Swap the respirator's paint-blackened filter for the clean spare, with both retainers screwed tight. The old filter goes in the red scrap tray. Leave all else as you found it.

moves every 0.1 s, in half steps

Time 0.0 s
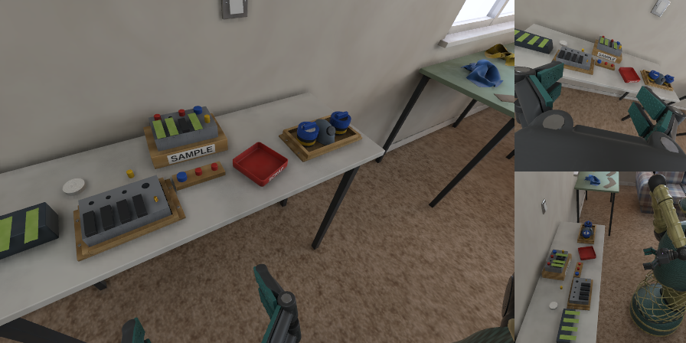C547 R491569267468544584592495538112e578488301

hold
B503500495
B511500482
B521499465
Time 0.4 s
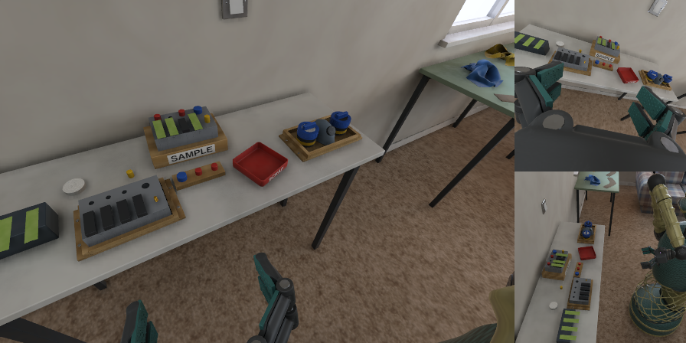C547 R490569273471544585594495535112e578488303

R498502506 B529499450
B535498442
R502500501 B539498436
R501500503 B539498436
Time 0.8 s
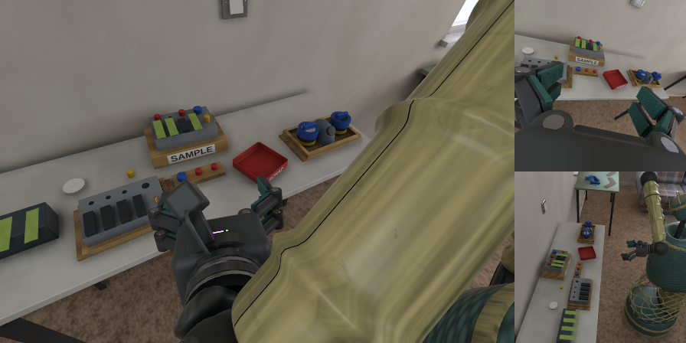C547 R491569301485544589598495519112e583488317

B535498442
B529499452
B521499467
B511500483
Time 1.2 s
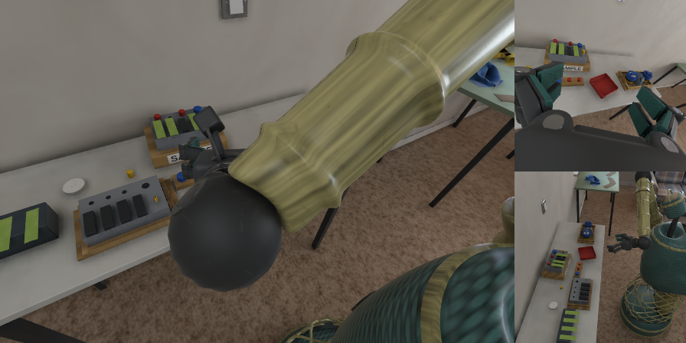C547 R495570328499544590600495504112e589488328

R500498496
R498498493
hold
hold
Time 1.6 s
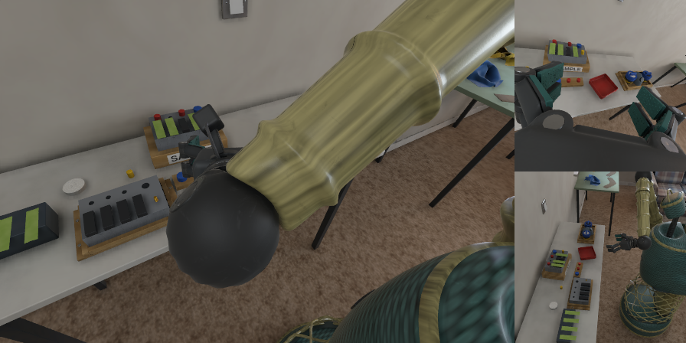C547 R495570327499544590600495504112e588488329

hold
hold
hold
R515506521494502504494
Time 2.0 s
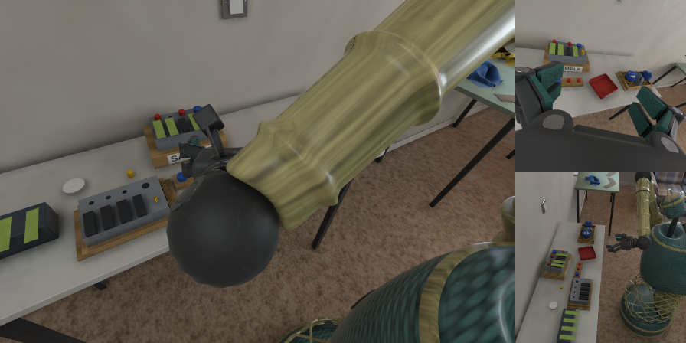C547 R495570328499544590600495504112e588488329

R532514545487506510482
R551522572480510518500
R561528585477512521488
R567530591474516522500e599534602
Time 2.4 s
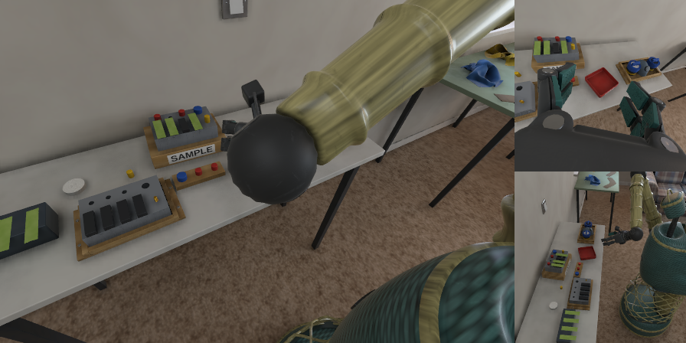C547 R507575344498557582600509496084e603491344

R568530594472518521492e606544602
R570530595473518519500e609548593
R571530593474518518500e613554584
R572530591474520518500e616562576
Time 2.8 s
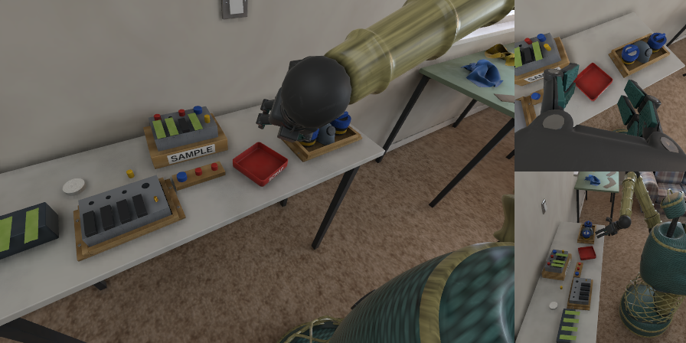C547 R522582364499573568595521479078e627502365

R572532591472520517500
R573530592472522517500
R574528590474522516500
R575530588475524514500
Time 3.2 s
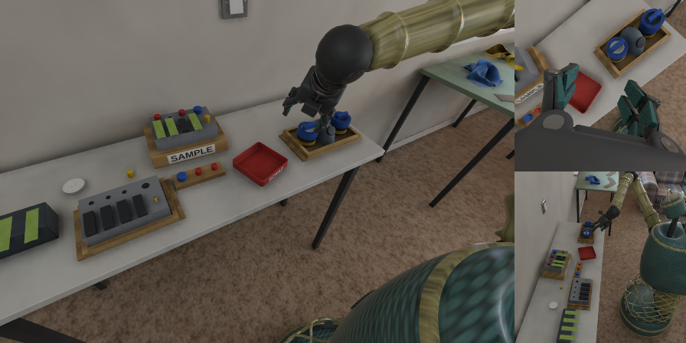C547 R537588382499584554588526461078e653517377

R575530588474524511500e601578534
R576530586474524511500e596580529
R577530587474526511500e590576518
R578530585473526509500e582570511
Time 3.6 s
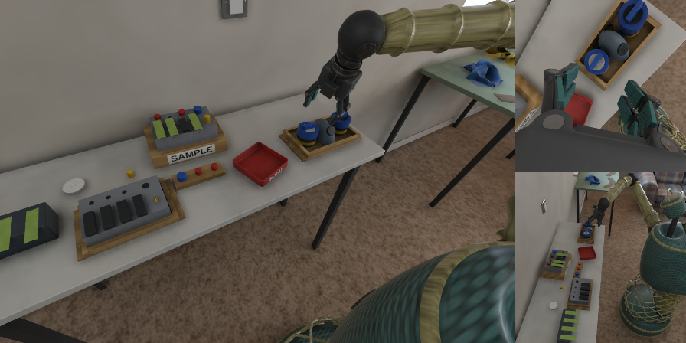C547 R556596404499594533575523438078e674534384

R579530583474526507500e572568507
R581530584474526505500e563564504
R581530584475526503500
R578528580475526503500
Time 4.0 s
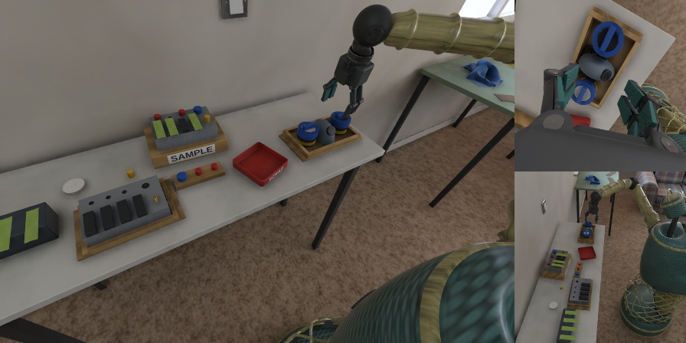C547 R573603422500599513560510421078e689549385

R574526574476526501500
R559520558483520500500
R540514540489512500500
R518506520494506498500
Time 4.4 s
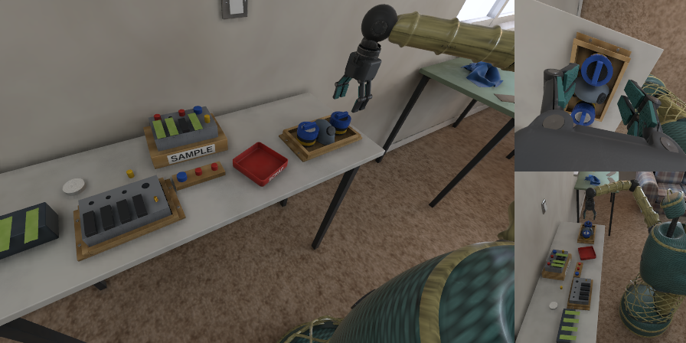C547 R585607433499600500550501413078e695556384

hold
hold
hold
hold
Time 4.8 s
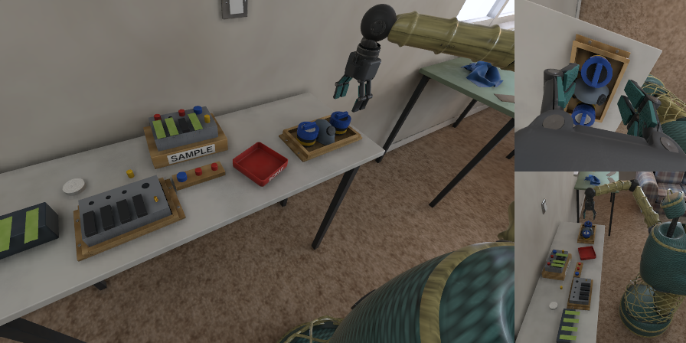C547 R585607434500600500549500413078e695556384

hold
R498498499
hold
R498498499
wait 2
R497516501500502500479
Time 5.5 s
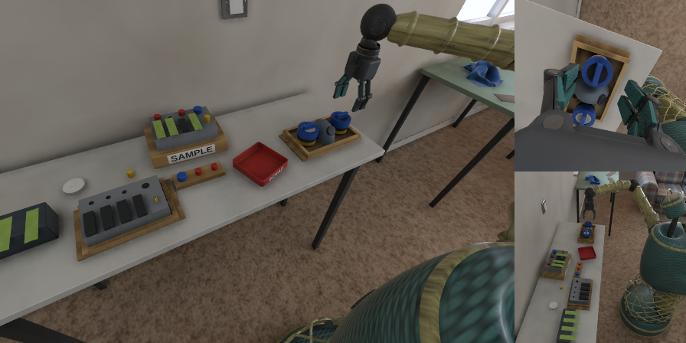C547 R585607434500600500549500413078e694555384

R496532505500502500460e501518509
R495544507e500522511
R495548507499500502478
R497540503
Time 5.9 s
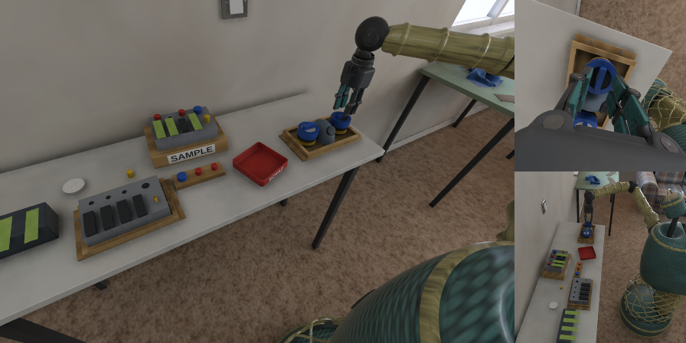C547 R584616435500600499548500412035e694559386

R497528501
R500514500
hold
hold
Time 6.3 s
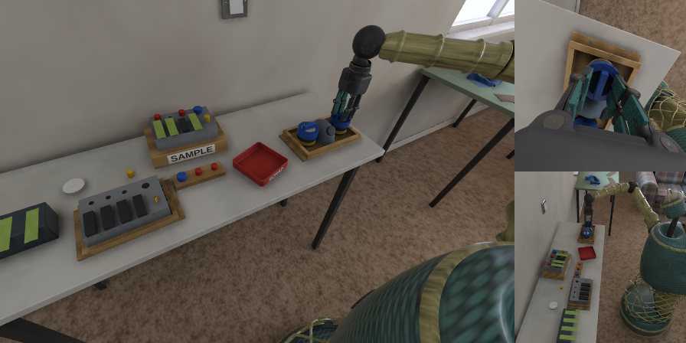C547 R584620436500600499548500412035e694560387

R498498499500500500465
hold
hold
hold
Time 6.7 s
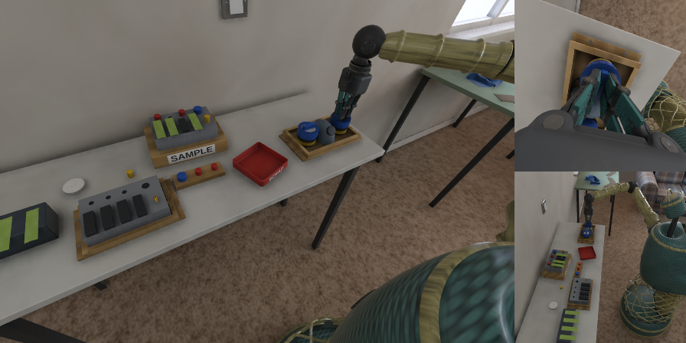C547 R584620436500600499548500412011e694560387

hold
hold
R500498500503456499500
R500498500503414499500
R501500498503398499500
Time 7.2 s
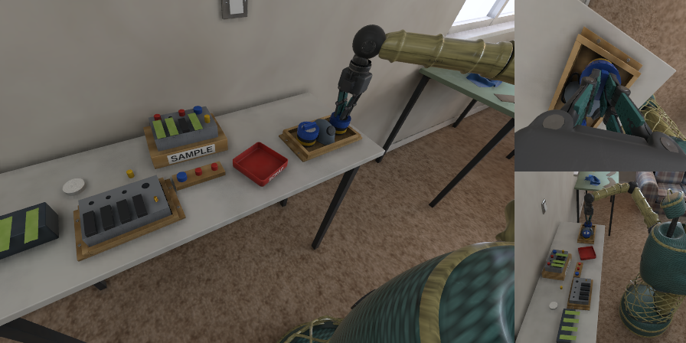C547 R584620436500600500574500432011e694561387

R499500497503398499500
R498500499503398499500e502520507
R498500499503398499500
R500500500501398498500
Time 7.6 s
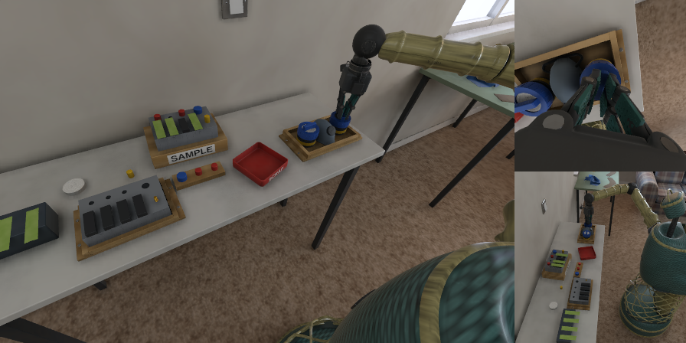C547 R584619436500600500600500503011e695565388

R501500498503398499500
R498500499502398501500
R498500499502398501500
R498500499502398501500e502518505
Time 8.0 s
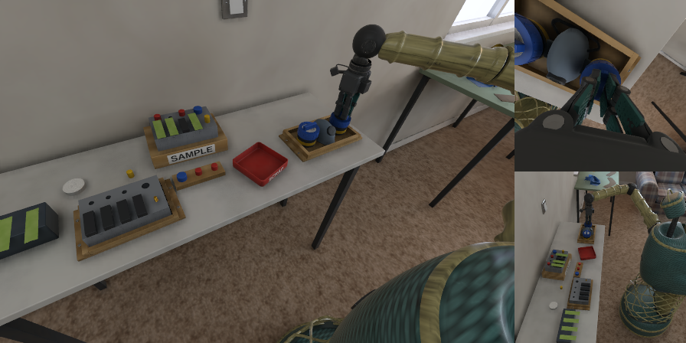C547 R584619436500600499569500572011e695566389

R501500498503398499500
R501500498502398501500
R500500500500398500500
R500500500500398500500
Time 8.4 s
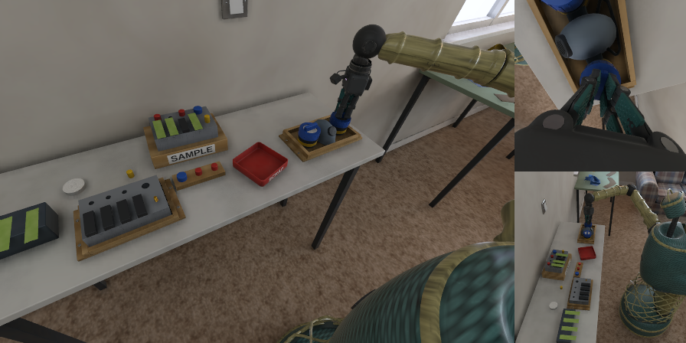C547 R584619436500600500499500600011e695569390

R498500499500400500500e503516503
R501498498502398501500
R501498498499418502540
R499500497499458502540
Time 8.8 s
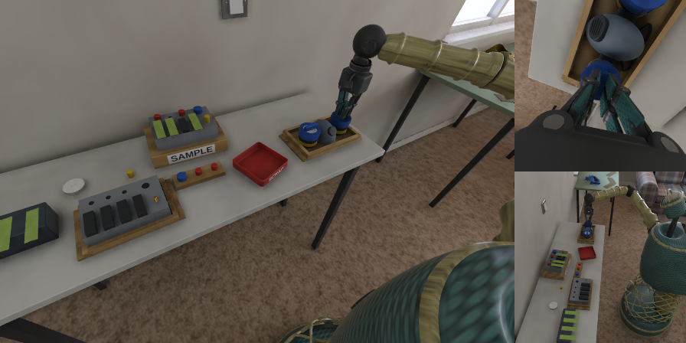C547 R584619436500600500434500575016e695571390

R498500499500488500540
R498500499500498500524
hold
hold
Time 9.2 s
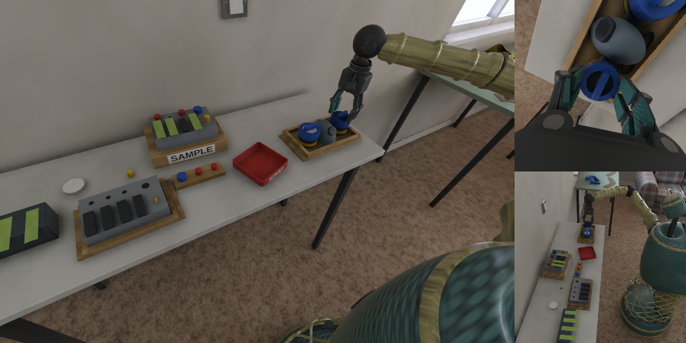C547 R584619436500600500430500571061e695572390

R500498500500520500500
R498498499500562500500
R499498497500592500500
R499498497499600502500e501492496
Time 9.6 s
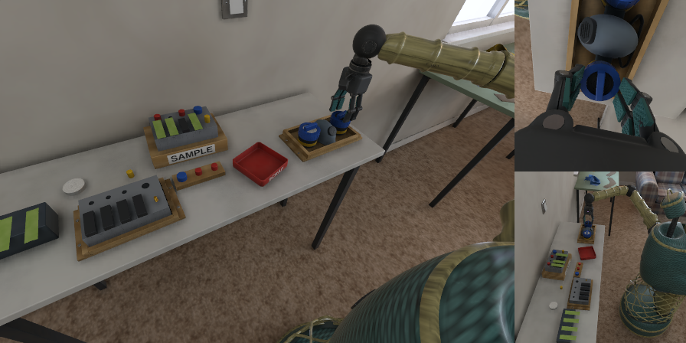C547 R584619436500600500463500593061e695570390

R500500500499602502500
R500500500498602499500
R498498499498602499500e498492499
R498498499500602500500
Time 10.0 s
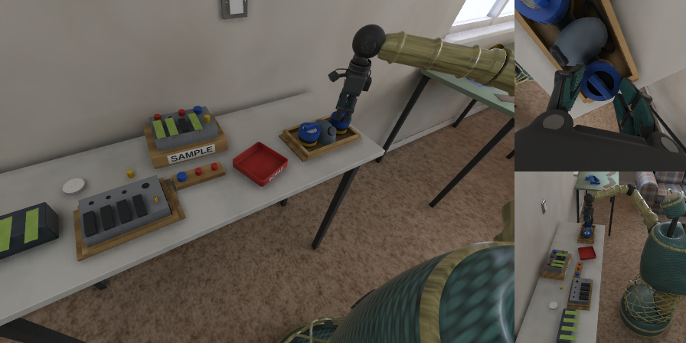C547 R584619436500600500539500592061e695568389

R500500500500602500500
R498498499499602502500
R499498497499602502500
R499498497500602500500e499492497
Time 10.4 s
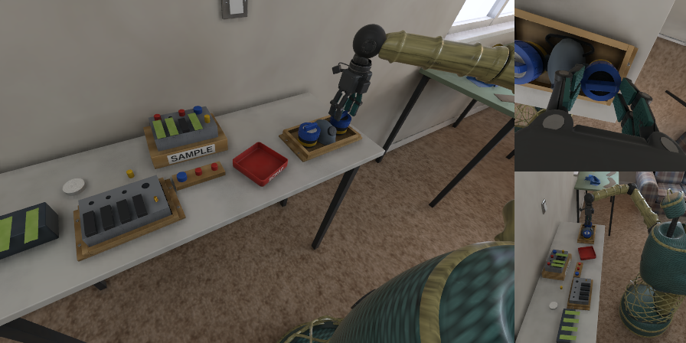C547 R584619436500600500593501537061e695565388

R498500499500602500500
R498500499500602500488
R500498500500600500500
R498498499500600500500
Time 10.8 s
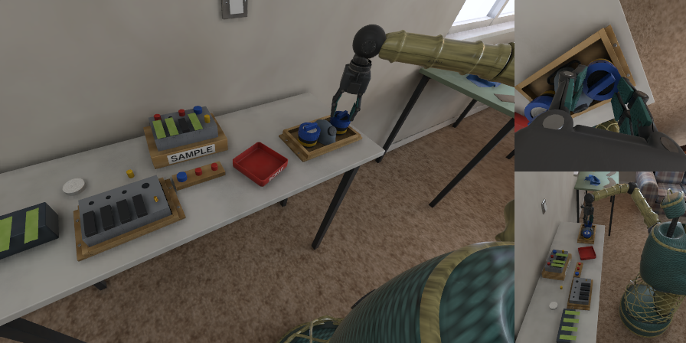C547 R584619436500600500592500462050e695562388

R498500499499586502460e499492497
R501500498499546502460
R501500498500514500462
hold
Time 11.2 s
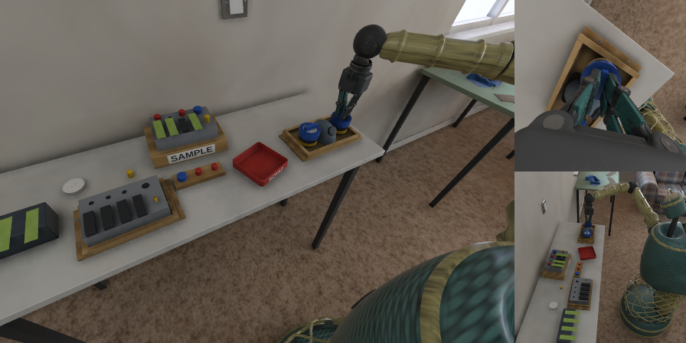C547 R584619436499600500570500428011e695561387

R498498499500484500500
R500498500501444498500
R500498500501410498500
R498500499501398498500e502518505
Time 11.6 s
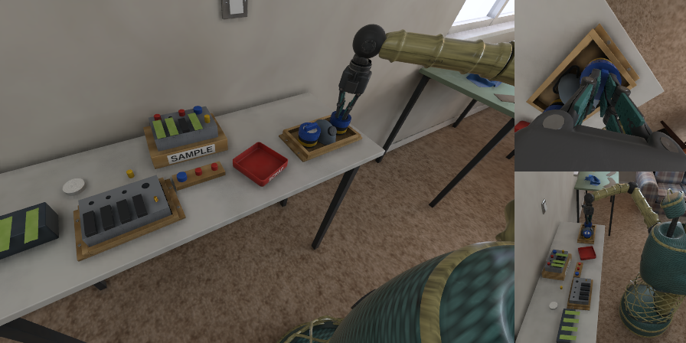C547 R584619436500600500591500459011e695562388

R498498499503396499500
R500498500503398499500
R501498498503398499500
R501500498503398499500
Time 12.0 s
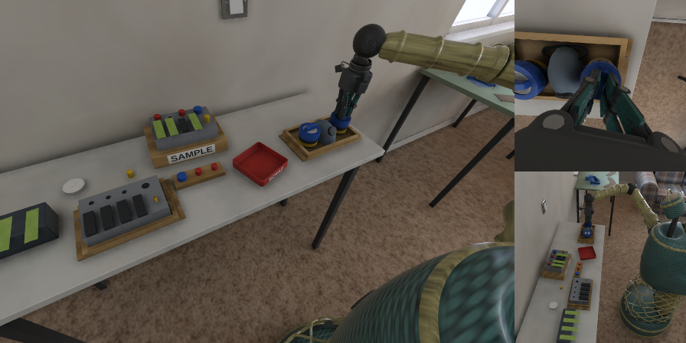C547 R584619436500600500593500536011e695565388

R498500499503398499500e502516505
R498500499501396498500
R498500499500396500500
R499500497502398501500
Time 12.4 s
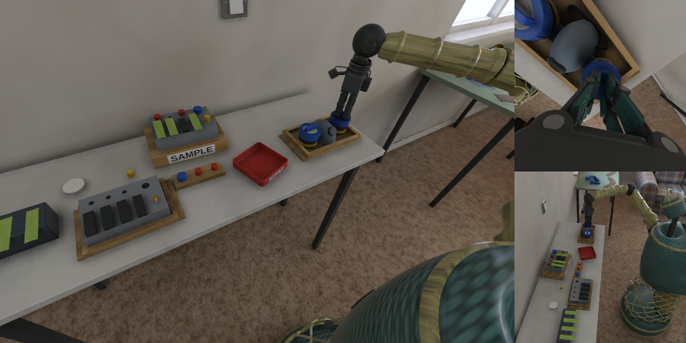C547 R584619436500600500541500591011e695568389

R499500497502398501500
R499500497500396500500e500514504
R499500497500396500500
R500500496500398500500
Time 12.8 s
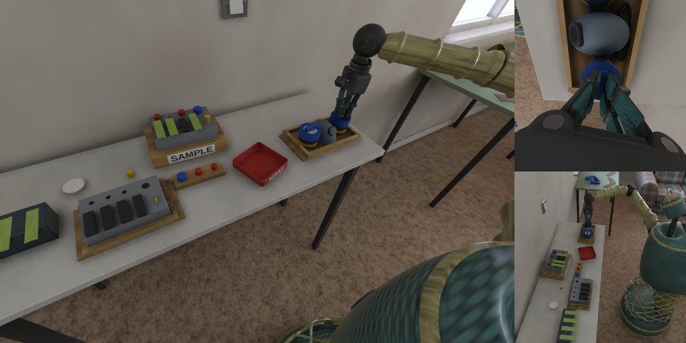C547 R584619436500600500465500594011e695570390

R500500496500412500500
R498500495500450500500
hold
hold
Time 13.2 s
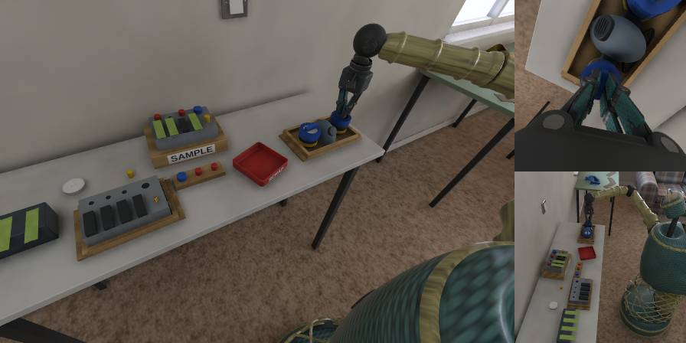C547 R584619436500600501430499572011e695571390

R498498499500500500500
hold
hold
hold
hold
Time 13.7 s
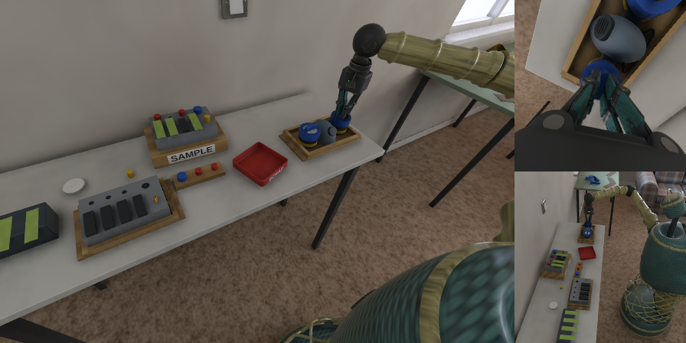C547 R584619436500600501430500572011e695571390

R499498497500500500540
R499498497500500500540
R499498497501500503540
R500500500501500503536
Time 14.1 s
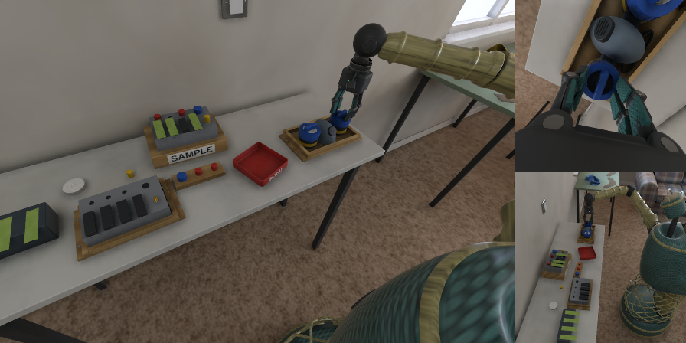C547 R584619436500600501430499572057e695571390

R500500500500500500500
hold
R499500497498522499500
R499500497497564501500
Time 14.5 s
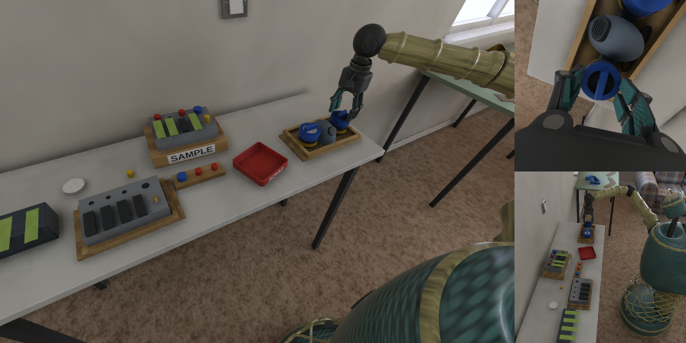C547 R584619436500600500435500576061e695571390

R499500497499592502500
R498500499500602500500
R498500499500602500500
R498500499499602502500e501496498
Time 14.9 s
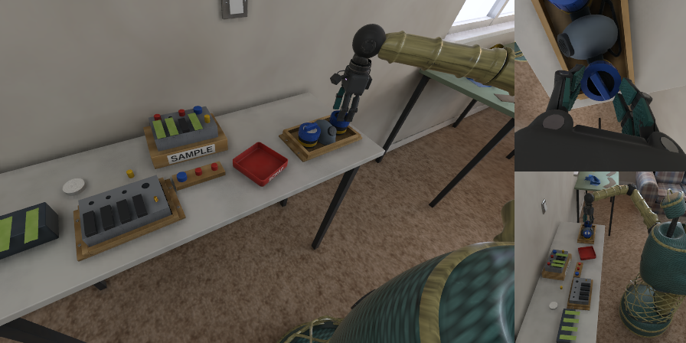C547 R584619436500600500504500600061e695568389

R501498498499602502500
R501500498498602499500
R498498499498602499500
R498498499499602502500
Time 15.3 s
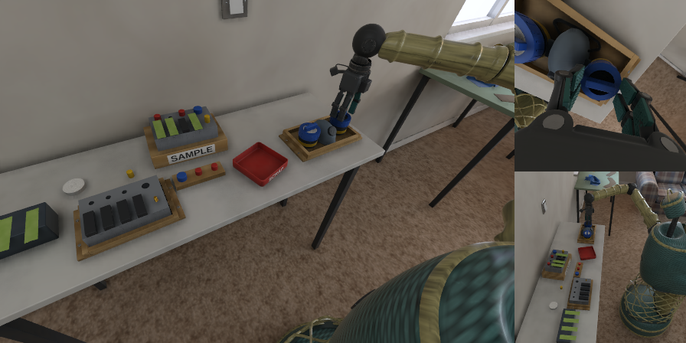C547 R584619436500600500579500561061e695565389

R498500499499602502500e501492496
R498498499500602500500
R498498499500602500500
R499498497500602500488
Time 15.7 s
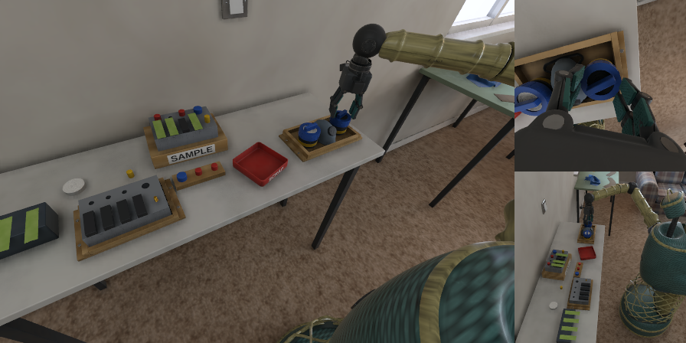C547 R584619436500600500599500487061e695563388

R501500498500602500500e500490496
R498500499500600500500
R498500499497582501460
R498498499500542500460
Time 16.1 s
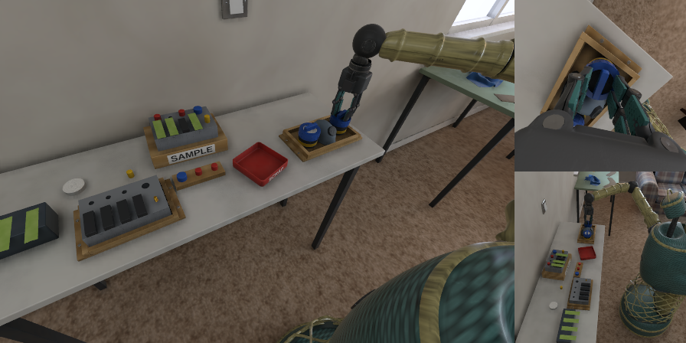C547 R584619436500600500573500432038e694560387

R500498500500512500462
hold
hold
hold
R501500498500480500500
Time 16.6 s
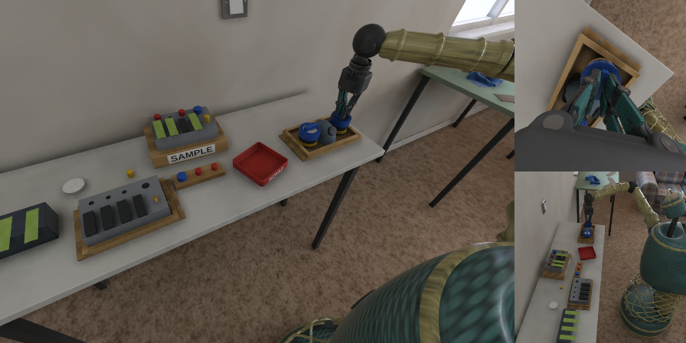C547 R584619436500600500570500428011e694559387

R501500498500438500500
R498500499500408500500
R498500499501400498500e502518507
R498500499501398498500
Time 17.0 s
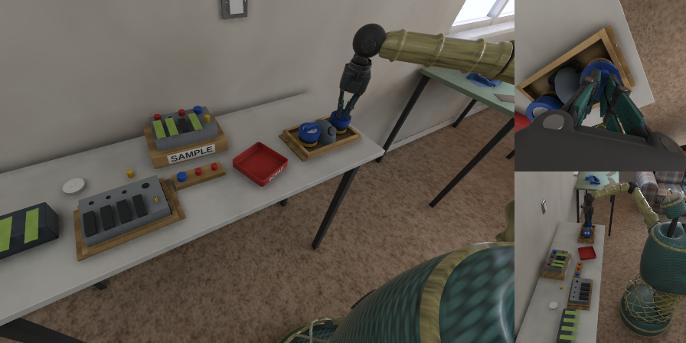C547 R584619436500600500598500480011e694562388

R501500498500396500500
R500500500502398501500
R498500499503398499500
R498500499503398499500e502518505
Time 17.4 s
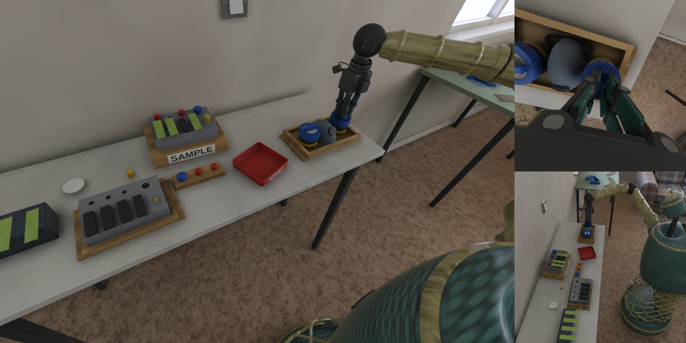C547 R584619436500600499584500555011e695564388

R498500499502398501500
R501500498502396501500
R499500497503396499500
R499500497501398498500
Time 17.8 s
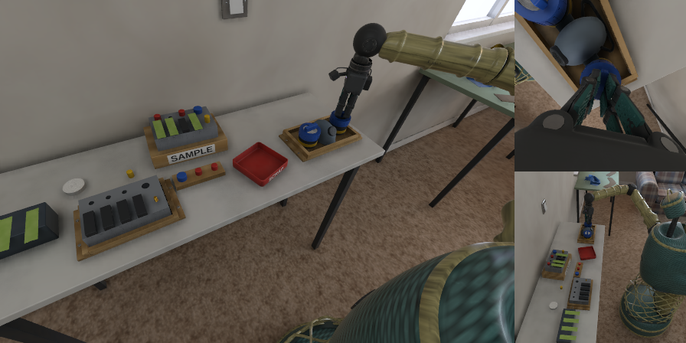C547 R584618436500600500521500598011e695567389

R499500497500398500500
R499500497500398500500e502518505
R499500497500396500500
R499500497500412500500
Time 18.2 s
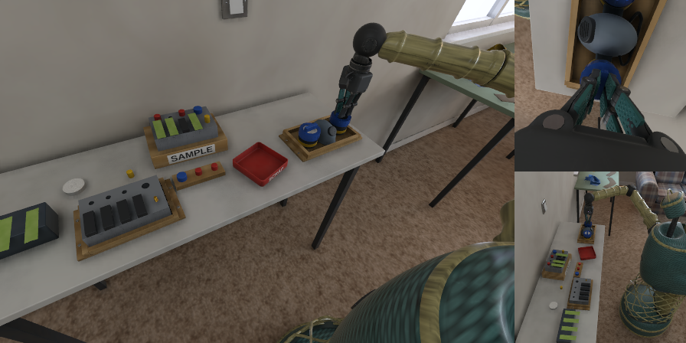C547 R584618436500600500455500589011e695570390

R500498496500454500500
R500492496500488500500
R497484497
R497476497
